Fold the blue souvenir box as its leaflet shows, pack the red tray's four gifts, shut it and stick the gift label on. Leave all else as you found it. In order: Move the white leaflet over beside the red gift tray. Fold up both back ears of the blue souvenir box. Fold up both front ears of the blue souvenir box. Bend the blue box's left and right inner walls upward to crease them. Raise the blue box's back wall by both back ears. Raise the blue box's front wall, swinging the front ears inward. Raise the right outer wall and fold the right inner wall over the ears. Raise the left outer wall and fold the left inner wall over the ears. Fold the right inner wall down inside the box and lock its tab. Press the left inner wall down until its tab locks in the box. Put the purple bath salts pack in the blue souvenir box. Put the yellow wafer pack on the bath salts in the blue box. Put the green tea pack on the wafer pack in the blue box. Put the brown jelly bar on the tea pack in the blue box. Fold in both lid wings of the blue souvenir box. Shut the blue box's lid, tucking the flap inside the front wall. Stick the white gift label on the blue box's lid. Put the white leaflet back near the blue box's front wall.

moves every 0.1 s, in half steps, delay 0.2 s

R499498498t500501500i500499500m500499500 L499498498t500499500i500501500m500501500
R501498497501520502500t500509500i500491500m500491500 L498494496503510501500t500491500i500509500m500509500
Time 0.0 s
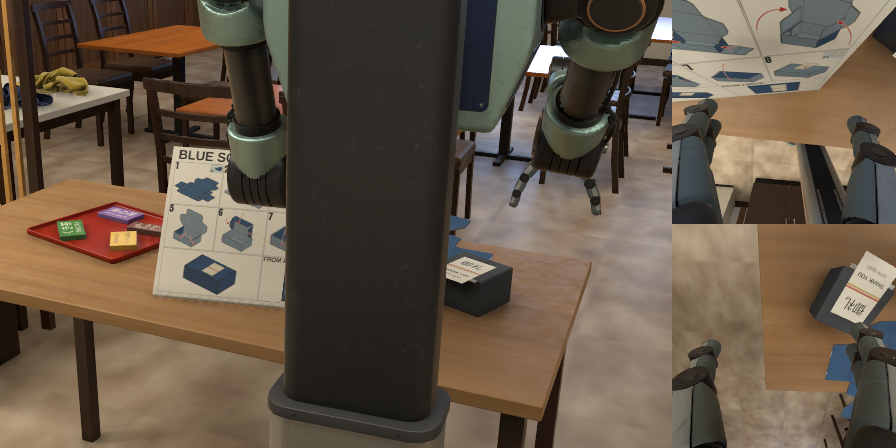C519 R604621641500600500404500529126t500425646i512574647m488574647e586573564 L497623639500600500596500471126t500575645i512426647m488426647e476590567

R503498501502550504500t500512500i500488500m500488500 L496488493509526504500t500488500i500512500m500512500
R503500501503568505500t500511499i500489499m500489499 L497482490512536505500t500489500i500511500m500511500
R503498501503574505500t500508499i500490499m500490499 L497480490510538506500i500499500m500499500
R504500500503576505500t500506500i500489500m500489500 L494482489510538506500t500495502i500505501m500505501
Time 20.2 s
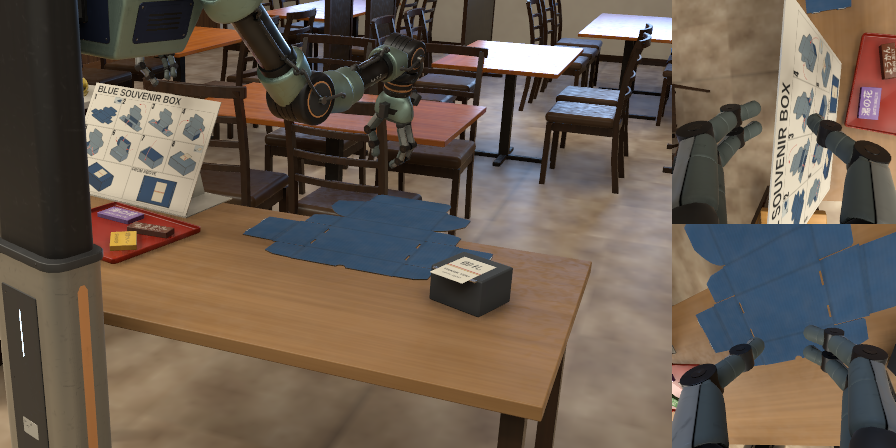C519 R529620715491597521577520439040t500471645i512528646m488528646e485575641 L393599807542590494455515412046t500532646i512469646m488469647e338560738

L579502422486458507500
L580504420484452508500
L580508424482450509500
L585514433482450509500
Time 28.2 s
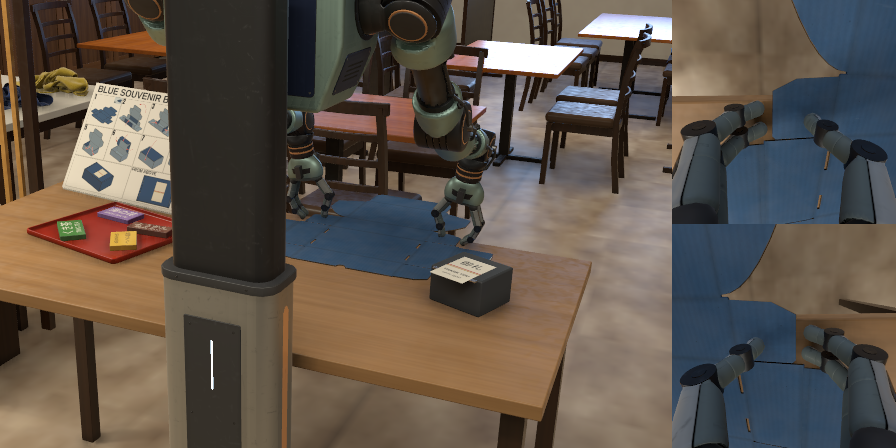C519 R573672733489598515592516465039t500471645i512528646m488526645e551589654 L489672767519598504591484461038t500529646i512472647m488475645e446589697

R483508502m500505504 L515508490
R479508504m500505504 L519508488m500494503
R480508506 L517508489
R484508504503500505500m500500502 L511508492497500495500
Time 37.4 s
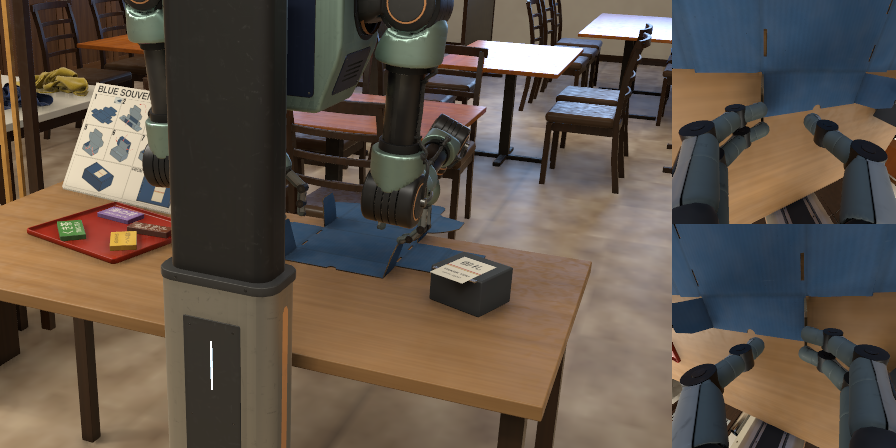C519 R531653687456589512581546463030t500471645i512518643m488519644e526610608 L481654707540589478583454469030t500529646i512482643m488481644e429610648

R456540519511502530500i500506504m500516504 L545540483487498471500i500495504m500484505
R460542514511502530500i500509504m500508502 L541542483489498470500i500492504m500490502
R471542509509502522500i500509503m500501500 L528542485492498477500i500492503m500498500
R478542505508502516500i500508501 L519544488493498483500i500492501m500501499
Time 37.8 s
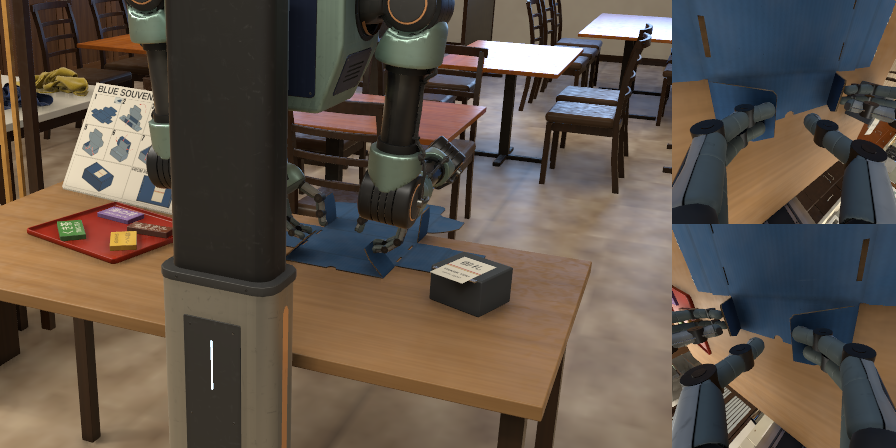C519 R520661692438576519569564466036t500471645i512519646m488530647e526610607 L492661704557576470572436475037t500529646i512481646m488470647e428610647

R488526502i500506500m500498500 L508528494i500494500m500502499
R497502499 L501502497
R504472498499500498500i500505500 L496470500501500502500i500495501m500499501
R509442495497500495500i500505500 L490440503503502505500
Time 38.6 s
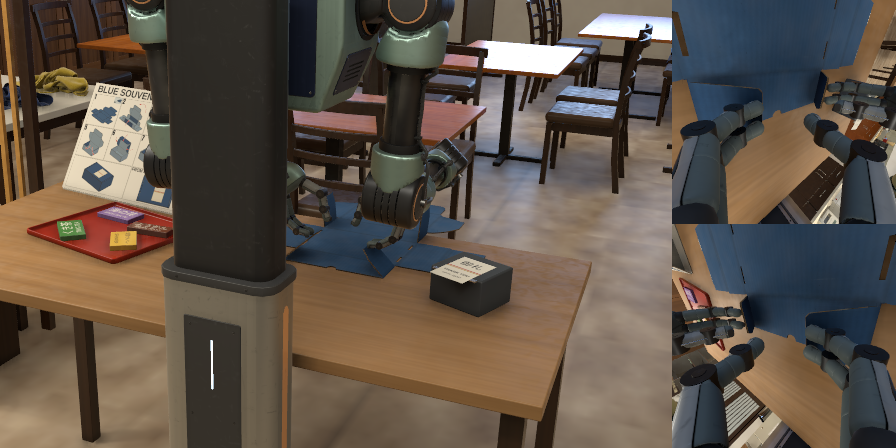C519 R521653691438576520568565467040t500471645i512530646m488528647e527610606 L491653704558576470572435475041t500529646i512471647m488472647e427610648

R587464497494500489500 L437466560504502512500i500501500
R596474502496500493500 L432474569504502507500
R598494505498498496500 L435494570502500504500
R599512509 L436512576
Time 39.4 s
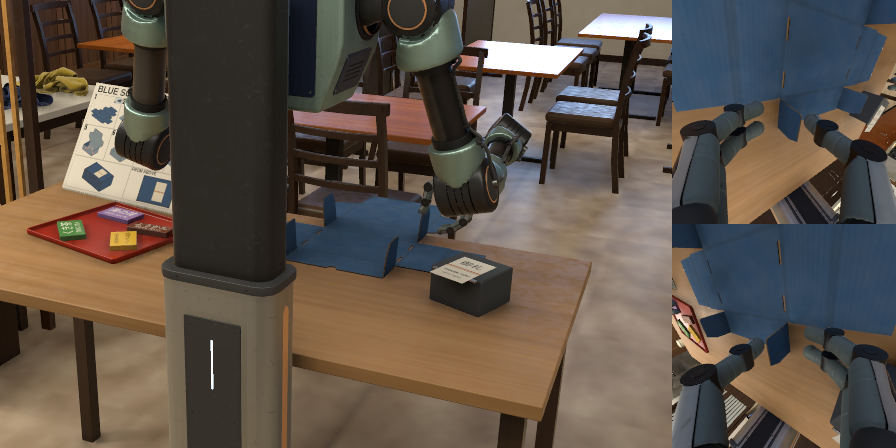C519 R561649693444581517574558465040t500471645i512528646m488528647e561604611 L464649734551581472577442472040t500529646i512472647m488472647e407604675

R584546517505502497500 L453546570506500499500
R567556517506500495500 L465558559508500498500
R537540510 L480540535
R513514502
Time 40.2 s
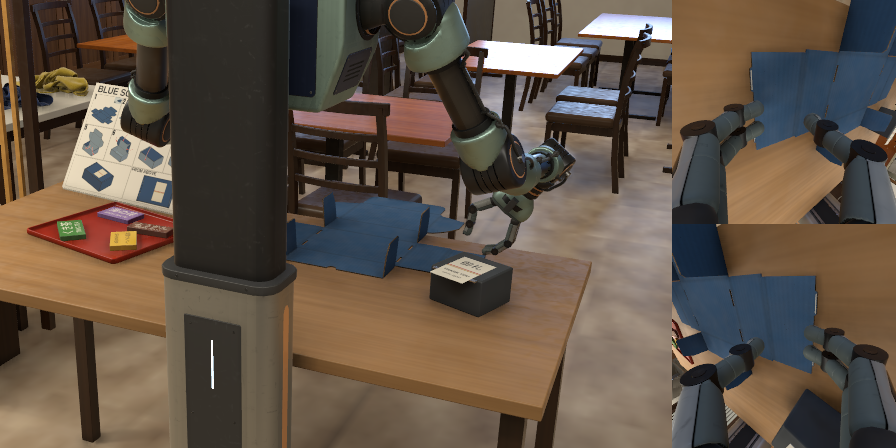C519 R581661698446582520575558467040t500471645i512528646m488528647e570598620 L453661751552582476576443470040t500529646i512472647m488472647e407598688

hold
R499500503 L501500502
L501500502
hold
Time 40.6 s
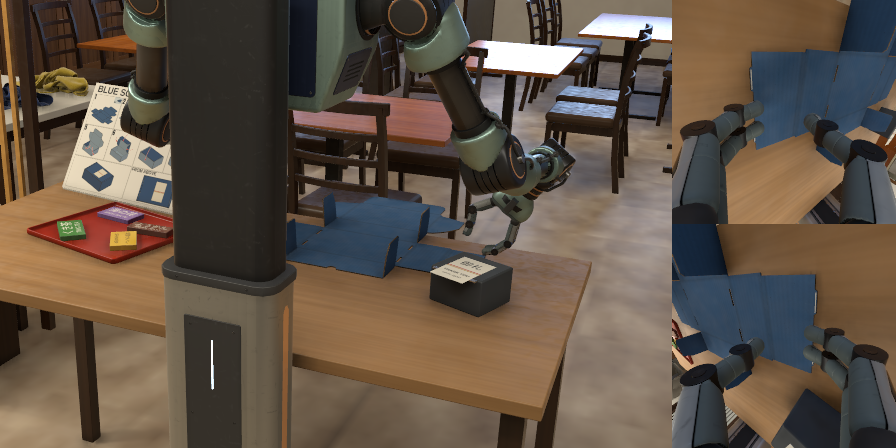C519 R581661698446582520575557467040t500471645i512528646m488528647e570598620 L454661751552582476576443470040t500529646i512472647m488472647e408598688

R499498498
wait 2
R495522498505500497500 L502522495505500497500
R493544499511500494500 L503544492511500494500
R495544498 L503542492
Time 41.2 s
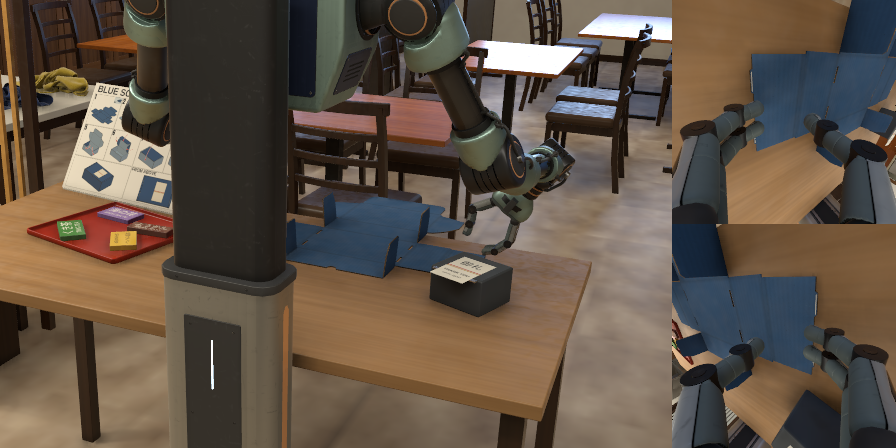C519 R581662699446582521575557468040t500471645i512528646m488528647e569599620 L454662752552582476576443469040t500529646i512472647m488472647e408598688

R497528499504500498500 L502528495504498500500
R492512502 L507514496
R487504505 L510506493500500500500
R482504505i500501501m500503501 L516504492
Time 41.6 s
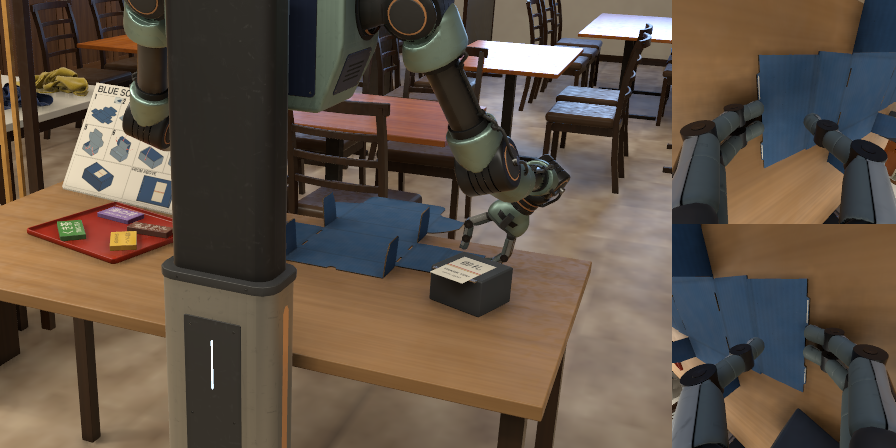C519 R580670699448582524577557470038t500471645i512527646m488526646e568599621 L454670751554582481575443467039t500529646i512473646m488474646e409599687

R480504506 L518504491
R483504507501500506500m500502500 L516504492m500498500
R485502506503498510500i500497501 L512502494496502493500
R488498504504498512500i500495501 L511498494494502488500i500505501
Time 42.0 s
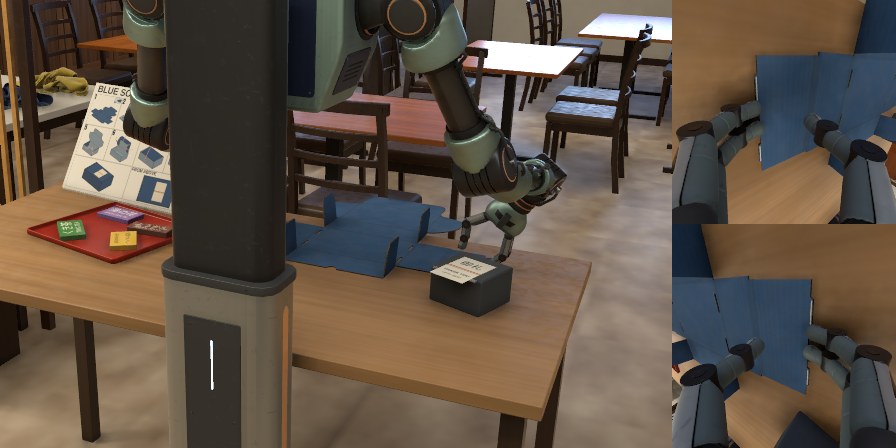C519 R579669699450583524577556470042t500471645i512531646m488529647e567600621 L456669750553583482576444466042t500529646i512469646m488471647e410599686

R490494503506498515500i500494501 L509492495493500486500i500506501m500501500
R492488502505498518500i500492500m500498500 L507488496493500486500i500508500m500502500
R492482502505498518500i500490500 L504482495492502484500i500510500
R494478501504498516500i500488499m500496500 L504478495490502485500i500512499m500505500
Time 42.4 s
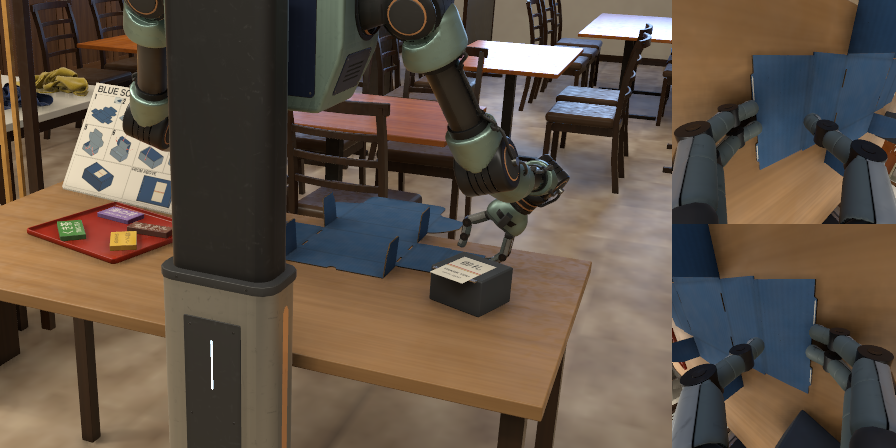C519 R579668699445579526574561471045t500471645i512535647m488531647e569599621 L456668750558579480573439468045t500529646i512465648m488468647e409599688

R494474501502500517500i500486498m500495499 L504474495488502486500i500514498m500506499
R492472502501500515500i500484498m500494499 L506472495490502489500i500516498m500507499
R488474504499498512500i500483497 L509472495492502493500i500517497
R487474505497498508500i500481497m500499500 L512474494494502497500i500519497m500501500
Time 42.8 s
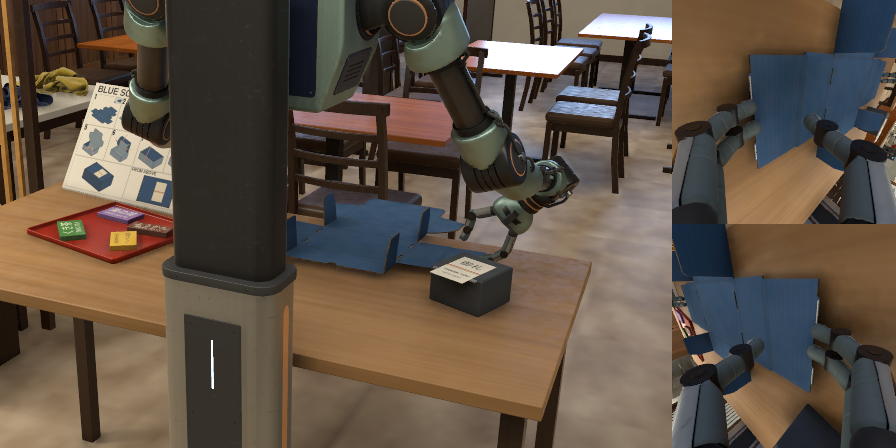C519 R579663699437573527567569472044t500471645i512536648m488528646e571597622 L455663751564573474567431473044t500529646i512464648m488472647e407597690

R486476503497498506500i500481496m500501500 L513476495494500497500i500519496m500499500
R488486502i500482496 L511486494494500497500i500517496m500498500
Ri500486497 L511494494496502497500i500514497
R489498501500500504500i500491499 Li500509499
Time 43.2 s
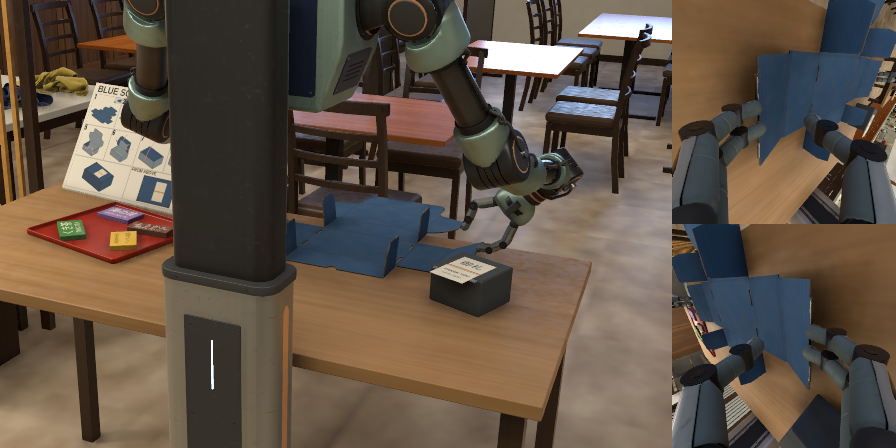C519 R579659700435572525566569470037t500471645i512524645m488527646e572597622 L456659751564572472567430475037t500529646i512477645m488473646e407596691

Ri500496500 Li500504500
Ri500500502 Li500500501
Ri500503502 Li500497502
R494498501499498503500i500505503 L506496495i500495503
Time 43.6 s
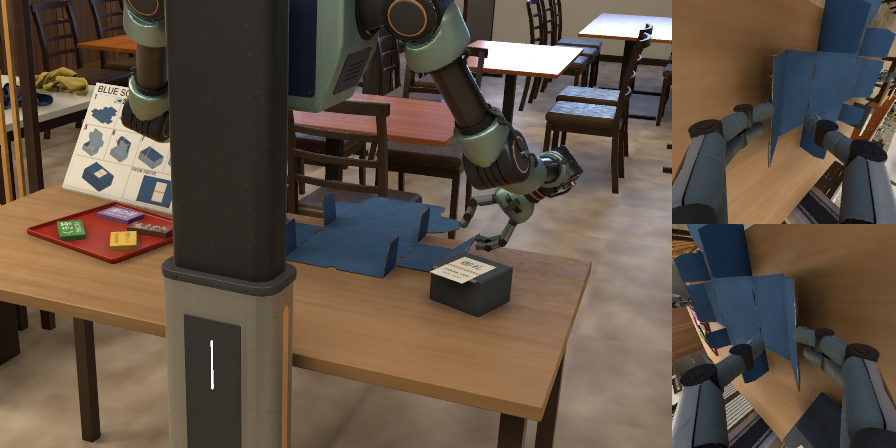C519 R578658700435571525565570470034t500471645i512517643m488528646e572597623 L456659750564572471567430475035t500529646i512483643m488472646e408596691

R492488502496498502500i500506503 L509484495495500498500i500494503
R488476504495498503500i500506503 L511476494494502501500i500494503
R486468503496500502500i500504502 L512470494496502502500i500496501
R486468503497500499500i500503500 L511468492
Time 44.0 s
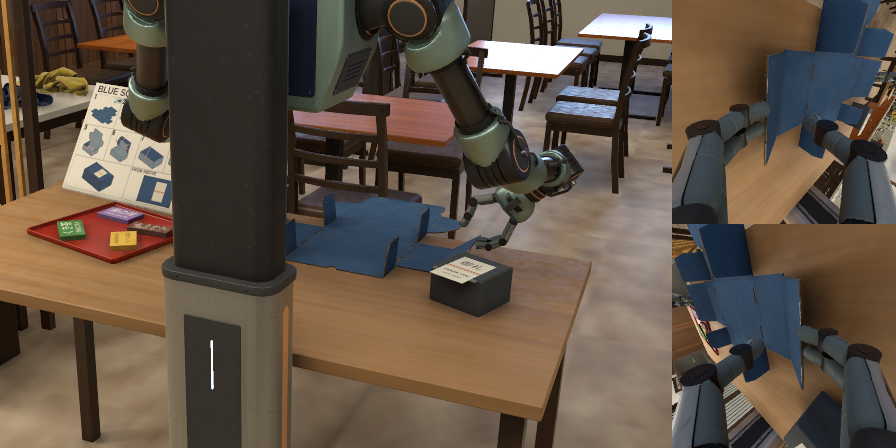C519 R578657700434572524565570469038t500471645i512525647m488528646e572596623 L457657750564571470567430477038t500529646i512475646m488472646e408596691

R487470500i500502499 L509468491501500502500
R486470503498498496500 L511468492502500504500
R486470503500500496500 L514472493503500505500
R487474505500500496500 L512476494
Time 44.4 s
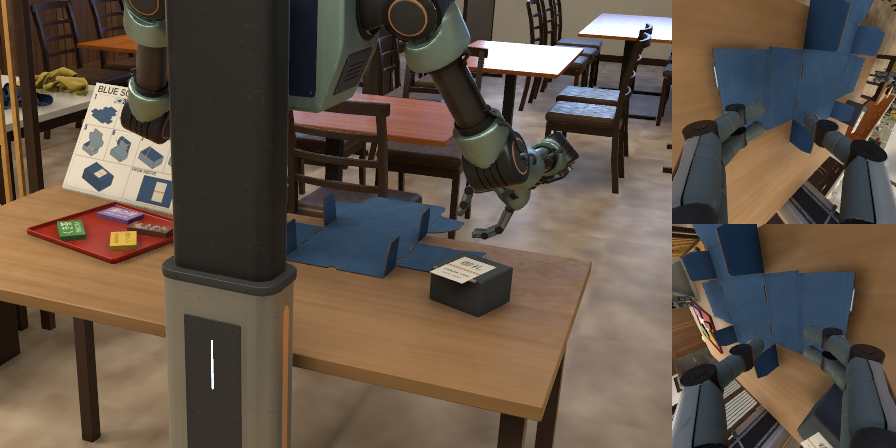C519 R575651701435572522565569468040t500471645i512528647m488528646e571597622 L459650749562572470569431476040t500529646i512473647m488472646e407597689

R492486502 L507484496501500502500
L501494497
hold
hold
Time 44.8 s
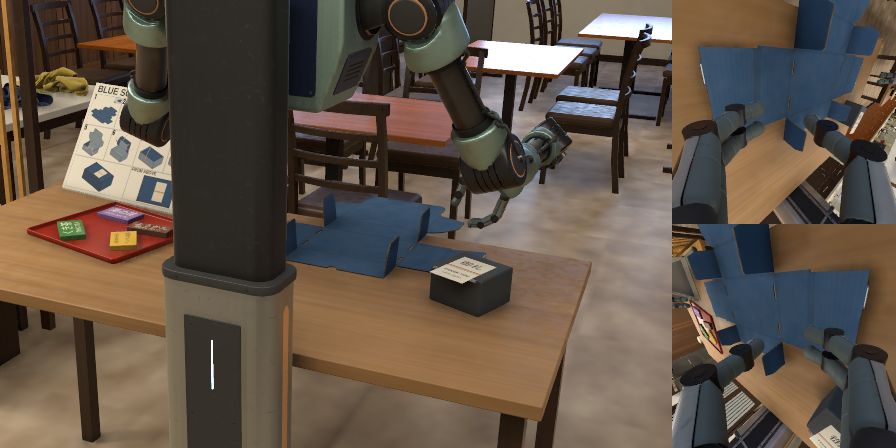C519 R573647702437574522567567468040t500471645i512528647m488528646e570598621 L461647748560574470570433475040t500529646i512473647m488472646e407598688

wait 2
R500498496 L498498496
R499498494
L498498496
hold
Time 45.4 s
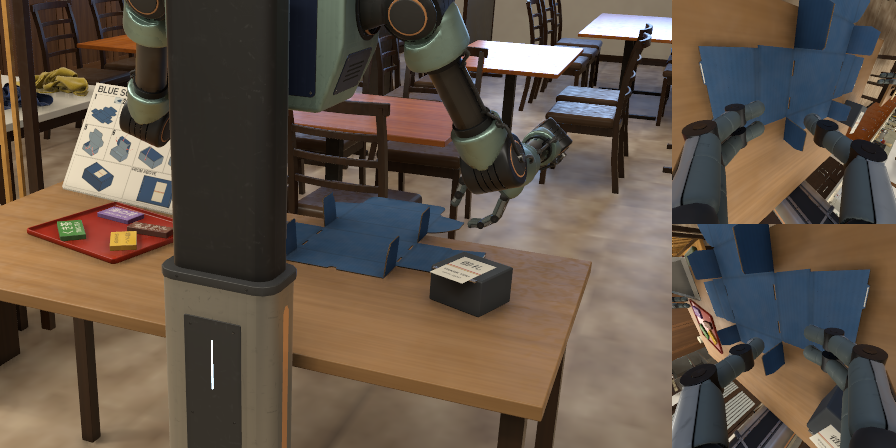C519 R573647702436574521567567468040t500471645i512528647m488528646e570598620 L461647748560574470570433475040t500529646i512473647m488472646e407598688

hold
R512518489493498486500 L483520498506502515500
R525542478488498472500 L467542497512502528500
R524552476490498469500 L468552494515500528500
R517552480495498469500 L477552494516500526500
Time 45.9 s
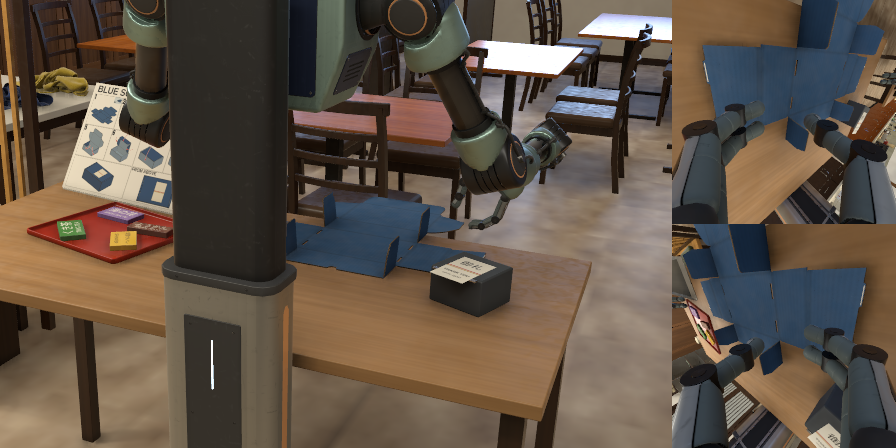C519 R575650700442579518572561466040t500471645i512528647m488528646e569599620 L459650748554579472575439473040t500529646i512473647m488472646e407599687

R506554486498498470500 L488556495519502524500
R499556494501500472500 L495554496519502519500
R498546496503500480500 L500546496515500512500
R496536497502500487500 L501536497511500508500
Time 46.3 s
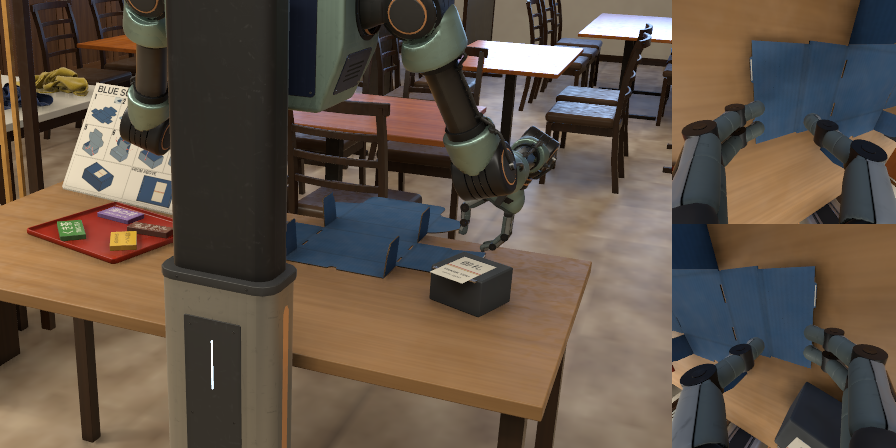C519 R579662697461591515584542465040t500471645i512528647m488528646e563602618 L454663748539591483584458466040t500529646i512473647m488472646e410602681

R496528497500500491500 L503528496507500505500
R496520500 L503520496
R492508502501500497500 L506510495
R488502504502500499500m500501501 L511502494i500499500
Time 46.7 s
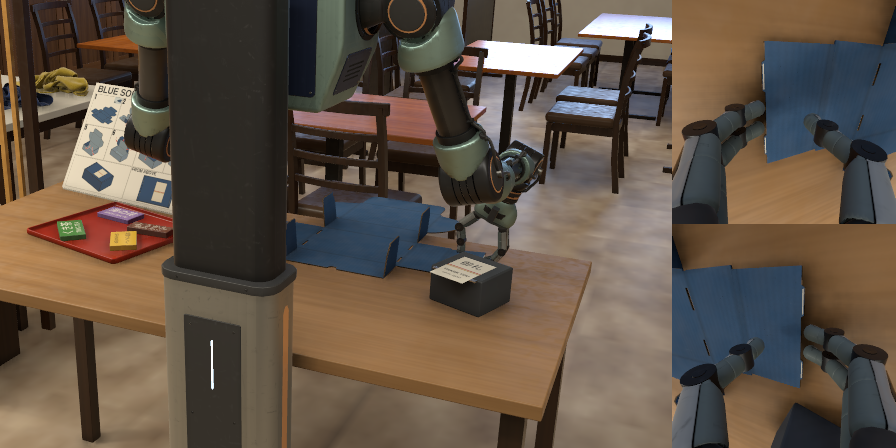C519 R578670697469594515587534465040t500471645i512528647m488528646e560604618 L454670747533594489586465463040t500529646i512473647m488472646e412604678

R490500503502500504500 L511500494498500496500m500499501
R494496501503500510500 L505496497497500490500i500499500m500499501
R497492499508500520500 L501492497492500481500
R499486498511500530500 L499486498488500472500
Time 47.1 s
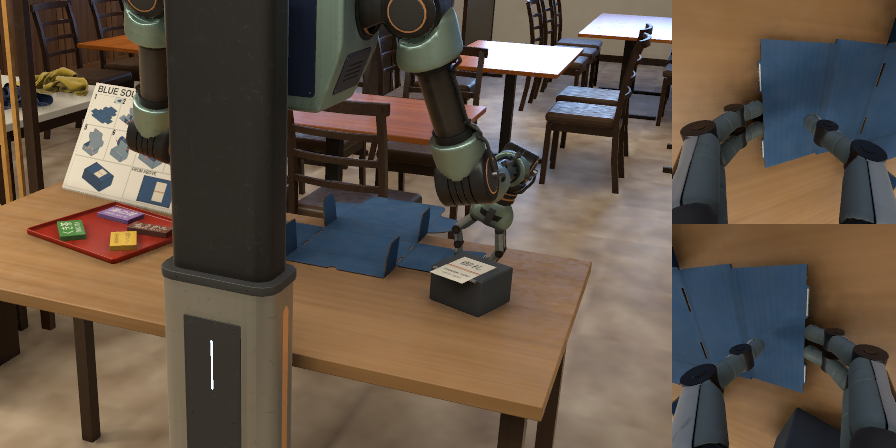C519 R577670697469594516587535466040t500471645i512529647m488528646e560604618 L455670747534593489586464463041t500529646i512471647m488471646e412604678

R501482497512500532500i500498500 L497482499486500469500
R501480497512500532500i500497500 L497480499486500469500i500503499m500503500
R502480499511498535500i500496500m500497500 L497480499485500467500i500504499
R502480499510498533500m500496500 L498480501485502467500m500504499
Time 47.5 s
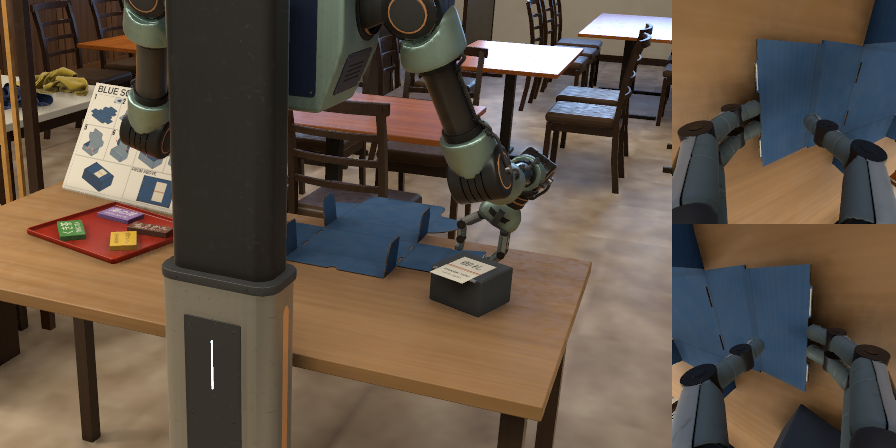C519 R578668697451585522579553469043t500471645i512531647m488531647e567601617 L455668747550585482578447467043t500529646i512469647m488469647e407601683

R498478501509500529500i500495499 L502478499485500472500i500505500m500505500
R496476502507500526500i500495499m500495499 L504476498488500477500m500505500
R496476502505500522500i500495499 L505476497487500480500i500505500m500505500
R497476499503500519500m500499499 L502476499487500484500i500501500m500501500
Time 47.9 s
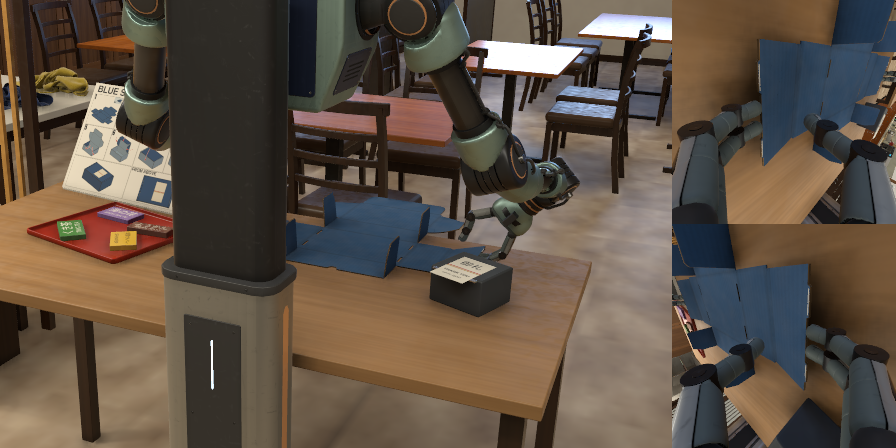C519 R578664697434570527565571474041t500471645i512529647m488529647e572597621 L455664747566570473565429473041t500529646i512472647m488471647e405598688

R494474501500500513500m500501500 L504474498491500491500i500499500m500500499
R492474502497500506500 L507474496495500498500m500499500
R490474503495500503500i500499500 L509472495496500500500m500498500
R490474503 L509474495496500502500m500498500
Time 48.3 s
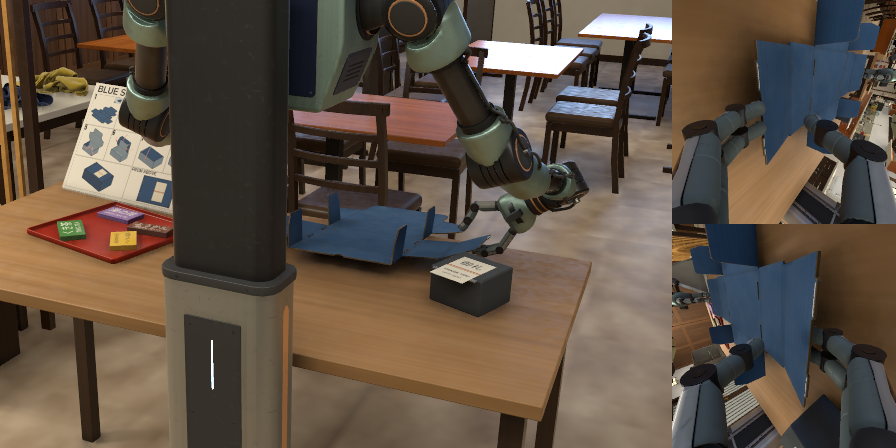C519 R577659698426562528556579474038t500471645i512526646m488527646e573596622 L456659747572562468558421479039t500529646i512473647m488474647e406596691

R494484501498500501500 L504484495
Ri500500501
hold
hold
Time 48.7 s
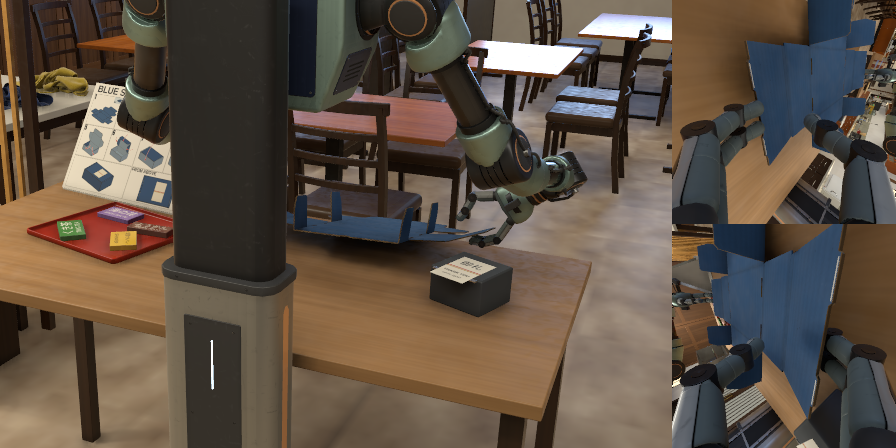C519 R576655698426562526555578472039t500471645i512527647m488527646e573596622 L458655747571562467559422481040t500529646i512472647m488472647e405596690

Ri500500499
Ri500500499
hold
Ri500501500
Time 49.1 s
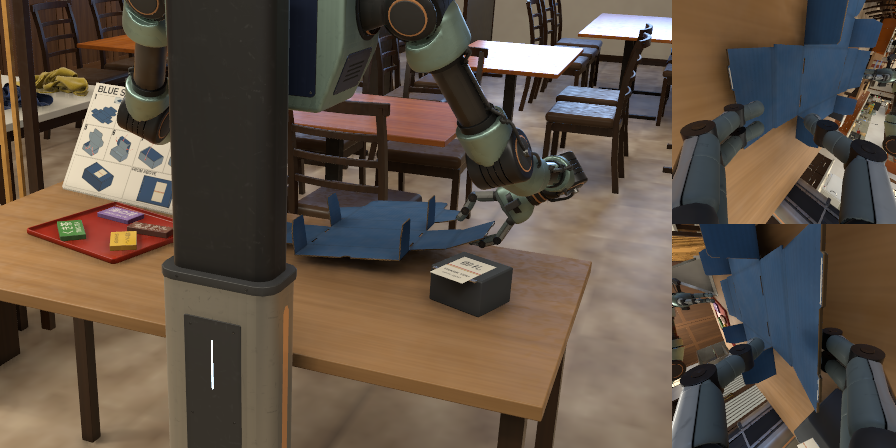C519 R576655699426562526555579472039t500471645i512527647m488528647e573596622 L458655747571562467559421481040t500529646i512472647m488472647e405596690

hold
L504498495t500495500i500504500m500504500
L535496481504500500500i500505500m500505500
L567494465508500503500t500495500i500505500m500505500
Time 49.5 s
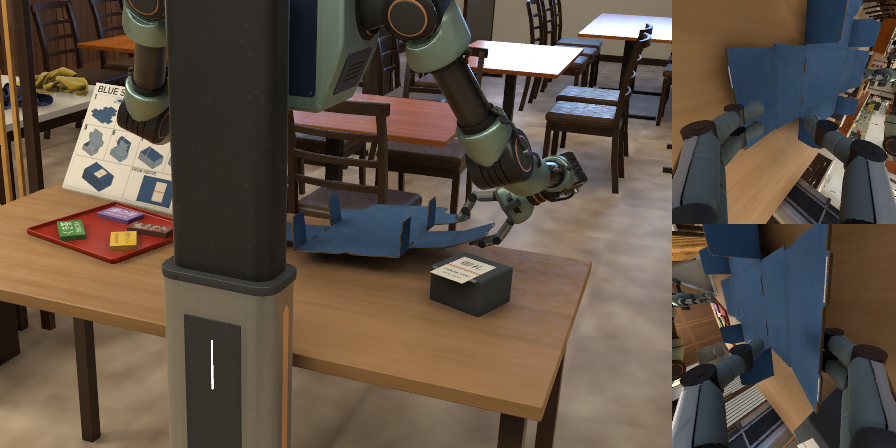C519 R576655699426562526555579472040t500471645i512528647m488528647e573596622 L458655747571562467559421481040t500529646i512472647m488472647e406597690

L581494457511498503500t500495500i500505500m500505500
L584494458511498503500t500495500i500505500m500505500
L584494458510498502500t500495500i500505500m500505500
L581494460512498501500t500495500i500505500m500505500
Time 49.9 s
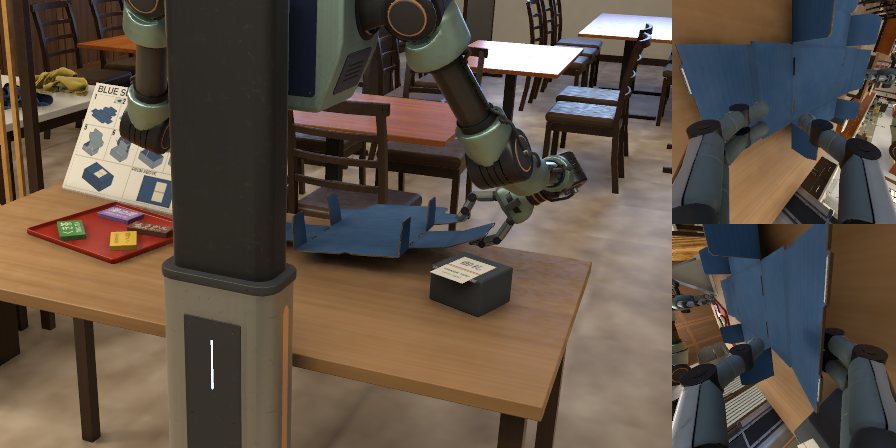C519 R576655699426562526555579472040t500471645i512528647m488528647e573596622 L472654740570565471561424476027t500522646i512478647m488478647e411603679

L582494459512498501500t500495500i500505500m500505500
L581494457510500502500t500495500i500505500m500505500
L574502464508500503500t500495500i500505500m500505500
L567512469506500503500t500495500i500505500m500505500
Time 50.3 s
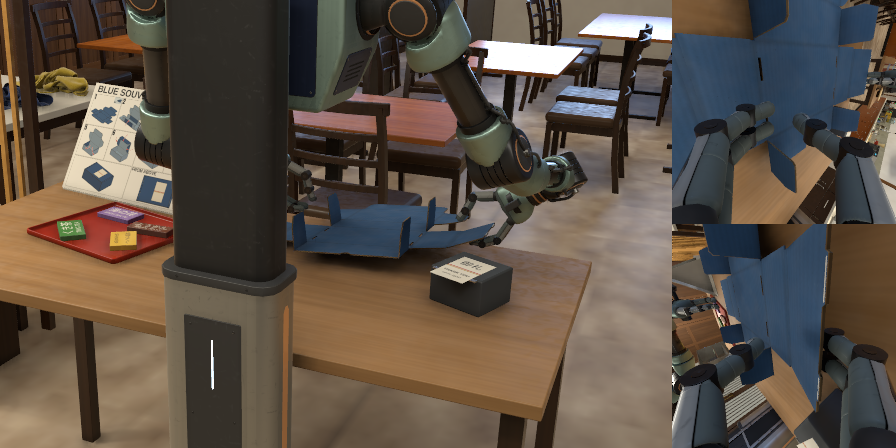C519 R576655699426562526555579472040t500471645i512528647m488528647e573596622 L490653731570568477562427471015t500516646i512484647m488484647e423607669

L559518474502500504500t500495500i500505500m500505500
L555522476502500504500t500495500i500505500m500505500
L546530480t500495500i500506500m500505500
L536538486501500502500t500496500i500506500m500505500
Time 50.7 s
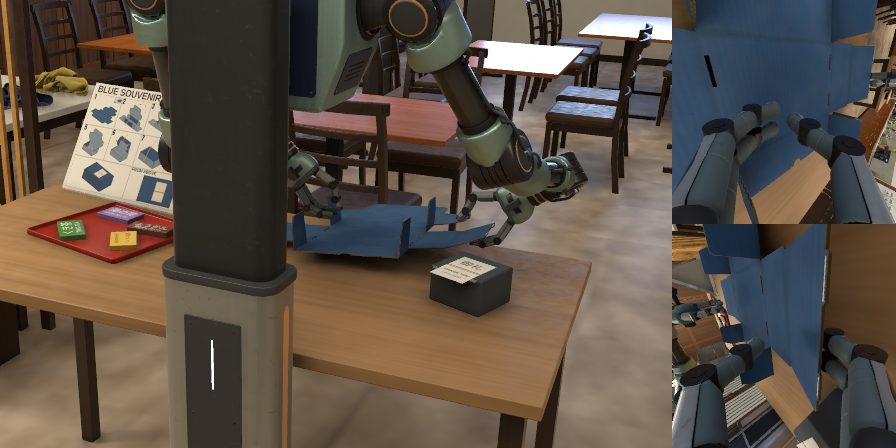C519 R576655698426562526555579472040t500471645i512528647m488528647e573596622 L505657725568571480564430469004t500510646i512490647m488489647e435608663

L522542491t500497499i500502499m500502499
L511538494t500491496i500507497m500507497
L501530497t500484491i500512494m500512494
L497520499t500480489i500516492m500515493
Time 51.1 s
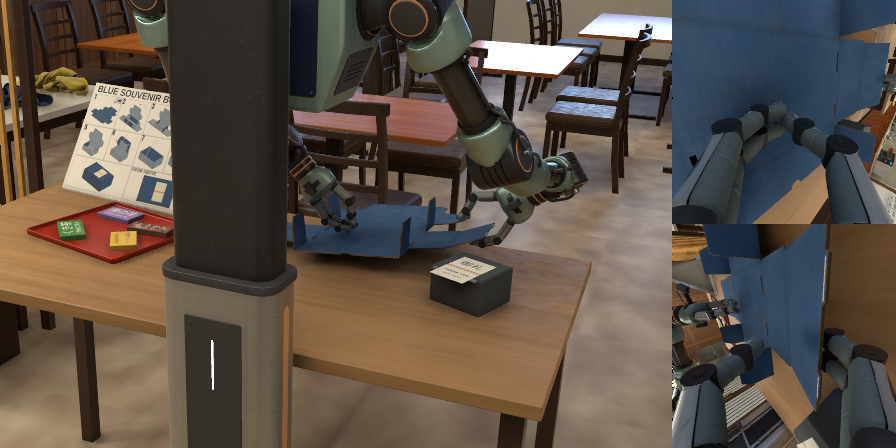C519 R576655698426561526555579472040t500471645i512528647m488528647e573596622 L512665722567571480564431468000t500506645i512495647m488494646e439607663

L496518497t500487493i500510495m500510496
L497518499t500495498i500505498m500504499
L497518499t500501500i500499500m500498500
L497518499t500501500m500498501
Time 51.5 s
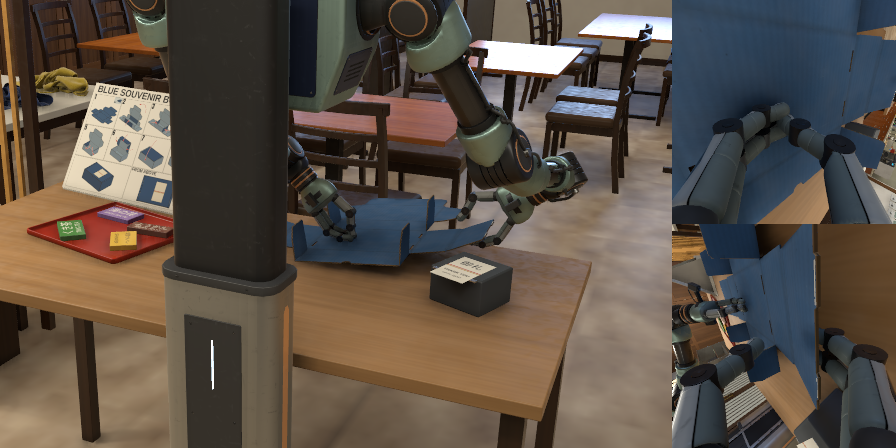C519 R576655698426562526555579472040t500471645i512528647m488529647e573596622 L512670722567571480564431468000t500502644i512497645m488497645e439606665

L497514499
hold
R498498501m500498499 L499510498m500496501
hold
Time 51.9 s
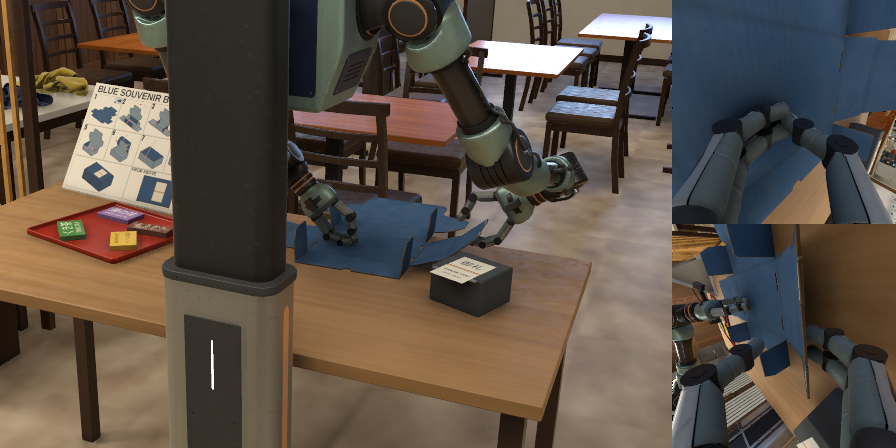C519 R576655698426562526555579473041t500471645i512528647m488529647e573596622 L512672722567572480565431468000t500506645i512497645m488499645e440606666

R498496501m500497499 Lm500495501
R494488501500494500500m500497500 L499512498t500498499
R488476504499490498500
R481468510497492495500m500497500 L501514497i500499501m500494502
R474466511496496493500 Lt500498499
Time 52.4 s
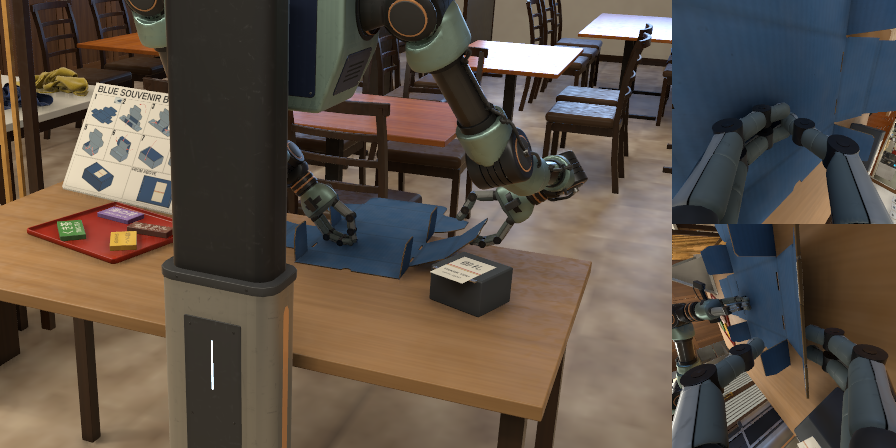C519 R575653698425562524556579474040t500471645i512528647m488529647e573596623 L512672722567572481565431468000t500506645i512498645m488500644e440606666

R467464515497498490500 Lt500498499
R462464518495500487500 L500512496m500493502
R455464521494500485500
R451464523494498485500 L500512496499500498500t500499499
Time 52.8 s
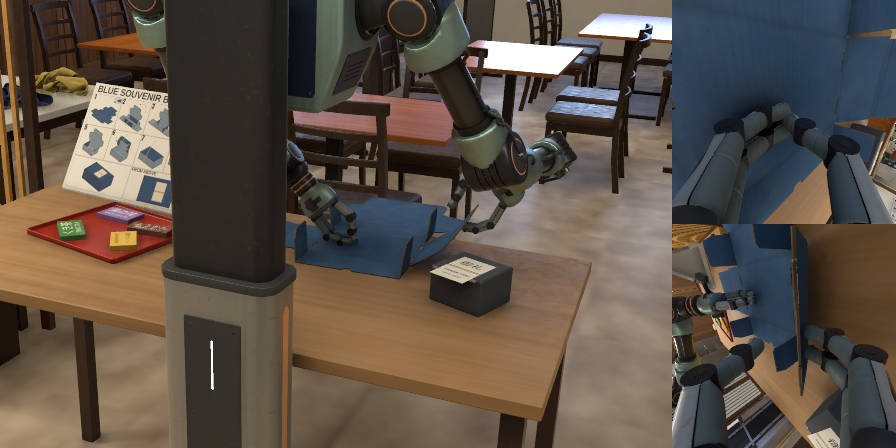C519 R569646701429567520562574474040t500471645i512528647m488528647e569599621 L512672722567572481565431468000t500507645i512498645m488501644e440606666

R447470523494498485500 Lm500492502
R442474523493500483500
R440480523492498481500
R445486520493498483500
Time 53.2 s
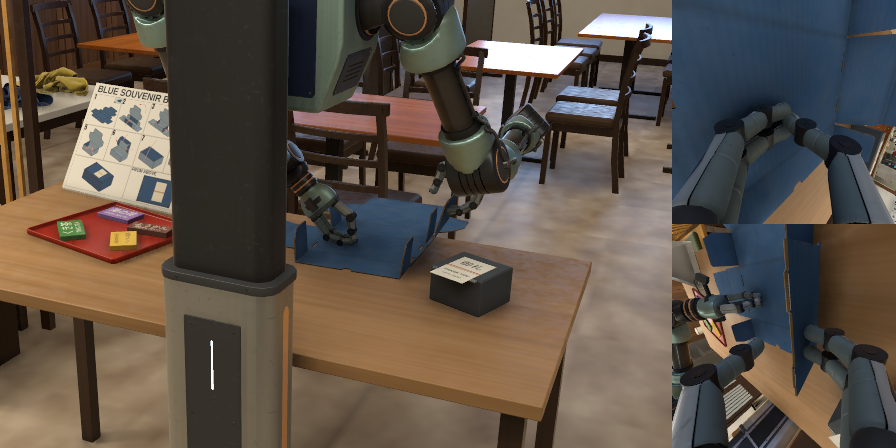C519 R557639706439577516572563471040t500471645i512528647m488528647e560602625 L512672722567572481565431468000t500507644i512499645m488501643e440606665

R476492510
R514500497 Lt500499499m500491503
R552508487502500504500m500498499
R575514479504500507500
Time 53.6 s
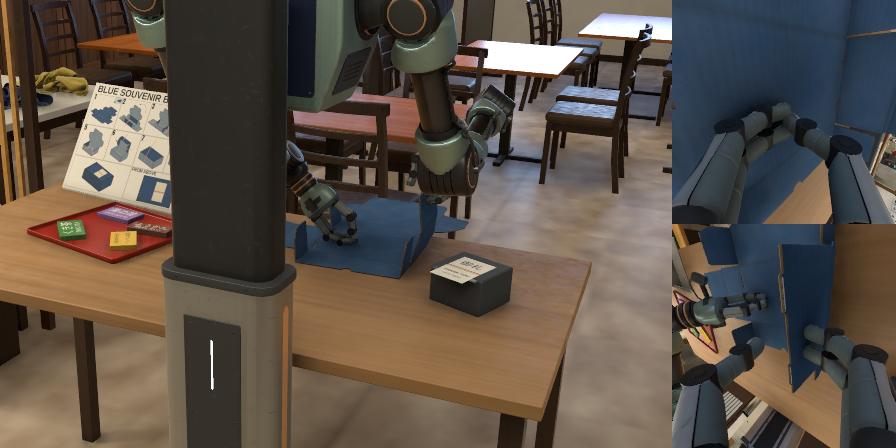C519 R551637709445582514577556469040t500471645i512528647m488527647e554603628 L512672722567572481565431468000t500507644i512499645m488501643e440606665

R581510478
R574500482
R558484485499500498500m500501500 Li500499500
R534470491499500494500m500502501 Lt500499499m500490503
